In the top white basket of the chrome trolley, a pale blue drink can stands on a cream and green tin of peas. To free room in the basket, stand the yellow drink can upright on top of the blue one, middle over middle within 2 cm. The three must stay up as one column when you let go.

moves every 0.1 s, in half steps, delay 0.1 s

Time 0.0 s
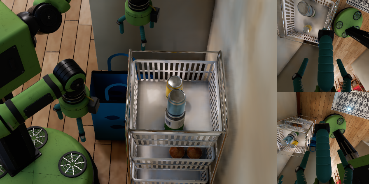C555 R455784416500600500427501432102e396738380 L497786498500600500427500432102e464741558

hold
L511514504500494500500
L531536510500484500500
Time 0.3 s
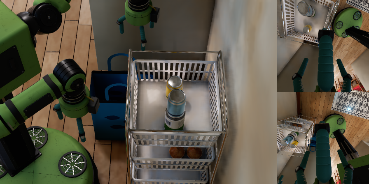C555 R455784416500600500427501432102e396738380 L497786498500600500427500432102e464741558

L552564518500476500500
L565586522500472500500
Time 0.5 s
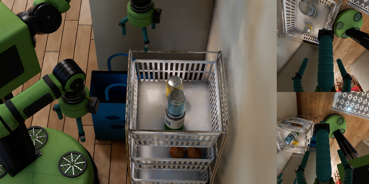C555 R455784416500600500427501432102e396738380 L500789499500600500431500428102e464741558

L572598525500472500500
L572604525500472500500
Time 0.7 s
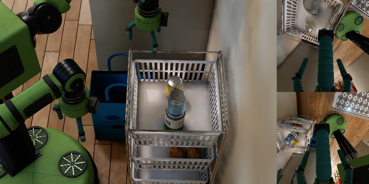C555 R455784416500600500427501432102e396738380 L506797501500600500437499422102e465742558

L572606525502472498500
L568608524502472498500
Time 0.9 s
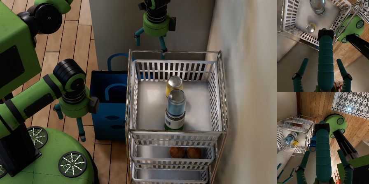C555 R455784416500600500427501432102e396738380 L512806503499600500444499417102e467744557

L565610522502472498500
L559614521500472498500
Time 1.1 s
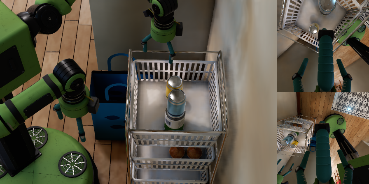C555 R455784416500600500427501432102e396738380 L518816505499600500451500413102e470747556

L554618518500472498500
L548620515500472498500
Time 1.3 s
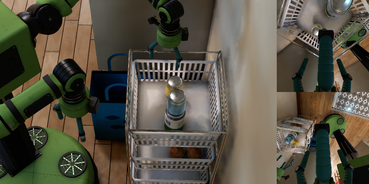C555 R455784416500600500427501432102e396738380 L524826507499600500459500409102e474751554

L539616513500472498500
L529608511500470498500
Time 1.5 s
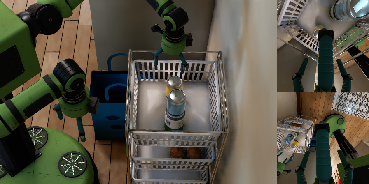C555 R455784416500600500427501432102e396738380 L528837509499600500467500406102e477756552

L518592507500478498500
L509574502
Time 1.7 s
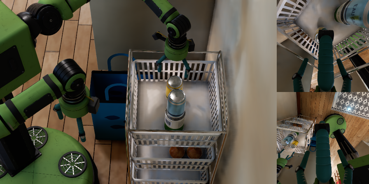C555 R455784416500600500427501432102e396738380 L530846510499600500476500403102e479761550

L504548499502496498500
hold
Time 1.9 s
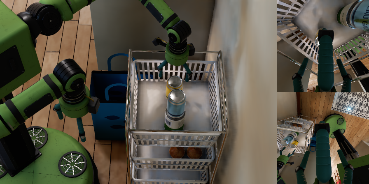C555 R455784416500600500427501432102e396738380 L531853510500600500478500402102e481765549

hold
hold
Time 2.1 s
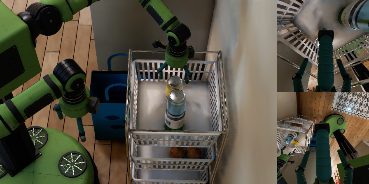C555 R455784416500600500427501432102e396738380 L531854510500600500479500402102e481767548

hold
L500504500
L502526500498500500500
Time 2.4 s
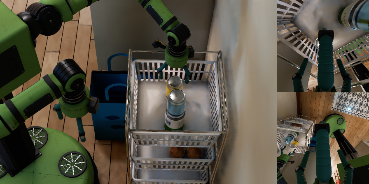C555 R455784416500600500427501432102e396738380 L531854510500600500479501402102e481767548

L502550502
L502572502
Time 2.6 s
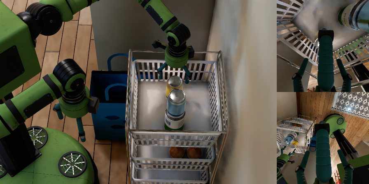C555 R455784416500600500427501432102e396738380 L531855510500600500479500402102e481767548

L500580500
L500578500
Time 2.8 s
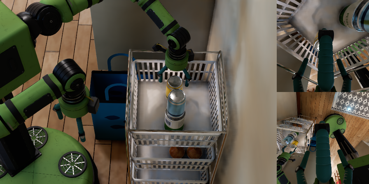C555 R455784416500600500427501432102e396738380 L531861510500600500479500402102e482770547

L500566500500500500500
L500552500
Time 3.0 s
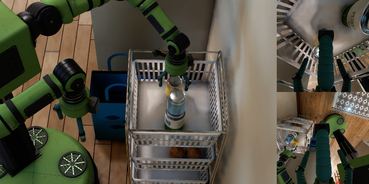C555 R455784416500600500427501432102e396738380 L531869510500600499479499402102e483775545

L500540498
L500524500
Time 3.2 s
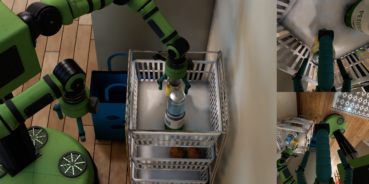C555 R455784416500600500427501432102e396738380 L531874510499600499479499402102e483778544

hold
hold
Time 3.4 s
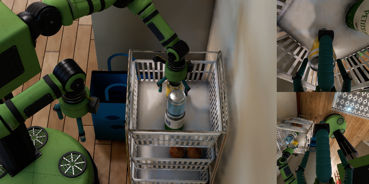C555 R455784416500600500427501432102e396738380 L531877510499600499479499402102e484780543

hold
L500500500500500500460
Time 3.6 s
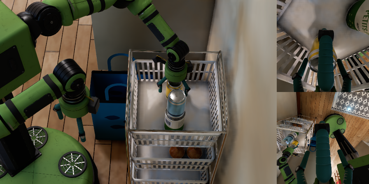C555 R455784416500600500427501432102e396738380 L531877510500600500479499402102e484780543

L500500500500500500460
L500500500500500500460
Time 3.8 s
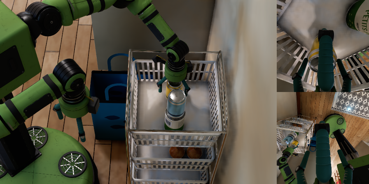C555 R455784416500600500427501432102e396738380 L531877510500600500479500402100e484780543

L500500500500500500460
L498500500500500500460
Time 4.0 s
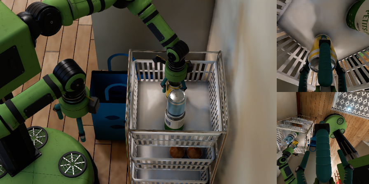C555 R455784416500600500427501432102e396738380 L531877510500600499479499402065e484780543

L498500500500500500490
L500488500500500500490
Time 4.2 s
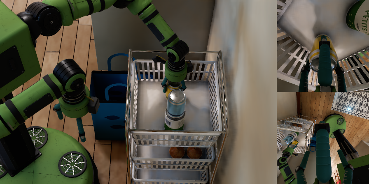C555 R455784416500600500427501432102e396738380 L531877510500600499479499402065e484780543

L500462500500500500490
L502428500
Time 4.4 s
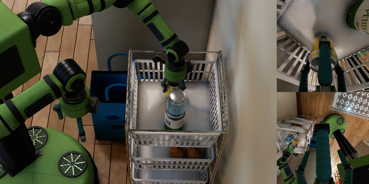C555 R455784416500600500427500432102e396738380 L531876510499600500479500402065e484780543

L502394500
L500374498
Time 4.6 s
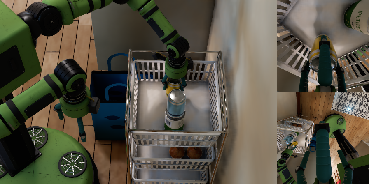C555 R455784416500600500427500432102e396738380 L531867510500600500479500402065e483774546

L499364496
L499364494
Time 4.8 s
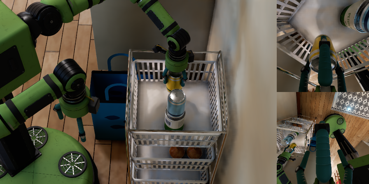C555 R455784416500600500427500432102e396738380 L531858510500600500479500402065e482770547

L498366492
L500366488500500500500
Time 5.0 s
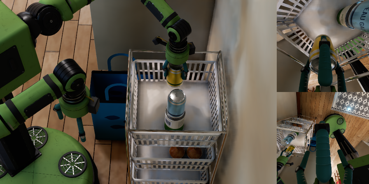C555 R455784416500600500427500432102e396738380 L531847509500600500479500402065e480764549

L499366484
L499370472
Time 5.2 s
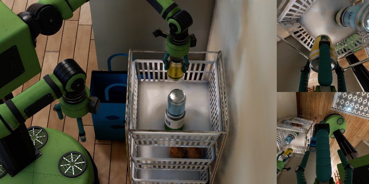C555 R455784416500600500427500432102e396738380 L531835508500600500479500402065e479760551

L499382462
L498406447
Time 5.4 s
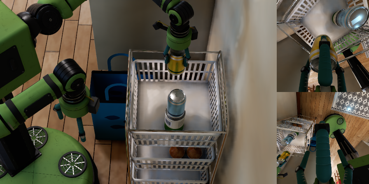C555 R455784416500600500427500432102e396738380 L531823506500600500479500402065e478757551

L497436442
L498464447
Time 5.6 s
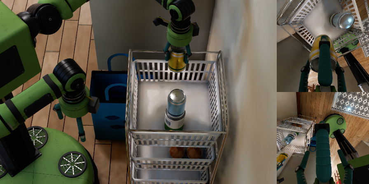C555 R455784416500600500427500432102e396738380 L531815501500600500479500402065e479759550

L498484468
hold
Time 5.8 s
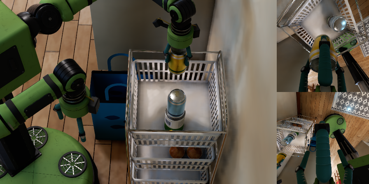C555 R455784416500600500427500432102e396738380 L531813497500600500479500402065e482764547

hold
hold
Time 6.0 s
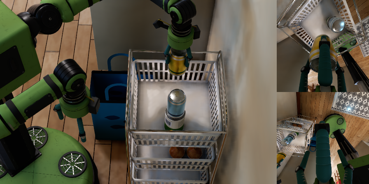C555 R455784416500600500427500432102e396738380 L531812496500600500479500402065e483766546

hold
L499498474
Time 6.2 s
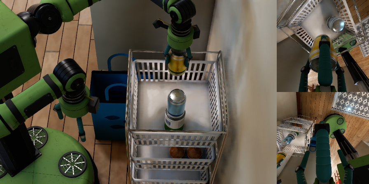C555 R455784416500600500427500432102e396738380 L531812496500600500479500402065e483765546

L500496447
L499496423e539560438
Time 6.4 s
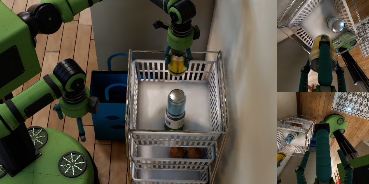C555 R455784416500600500427500432102e396738380 L530812494500600500479500402065e483766546

L498498417e537556430
L497504421e532542433
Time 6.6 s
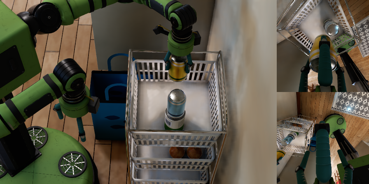C555 R455784416500600500427500432102e396738380 L531812487500600500479500402065e486772541

L495510432e524530445
L497522452e514512467
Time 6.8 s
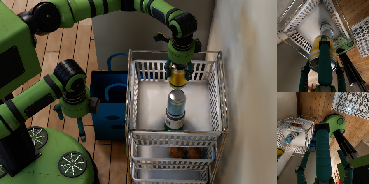C555 R455784416500600500427500432102e396738380 L530813479500600500479500402065e490778532

L498530470500500500500
L500532488
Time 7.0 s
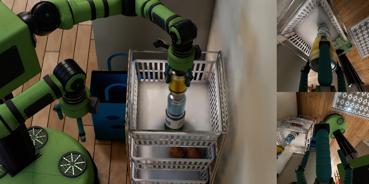C555 R455784416500600500427500432102e396738380 L530815476500600500479500402065e491778531

L499528496
L500520500
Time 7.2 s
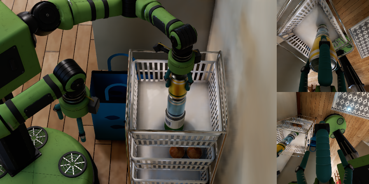C555 R455784416500600500427500432102e396738380 L530819475500600500479500402065e491779530

L498512500
L498506500
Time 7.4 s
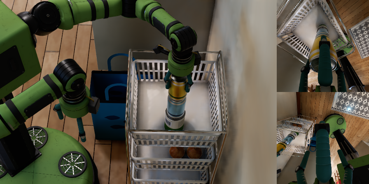C555 R455784416500600500427500432102e396738380 L530820475500600500479500402065e491779530

hold
hold
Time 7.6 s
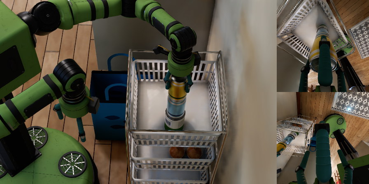C555 R455784416500600500427501432102e396738380 L530820475500600500479500402065e491779531

L500502500
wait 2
L500504500502500500537
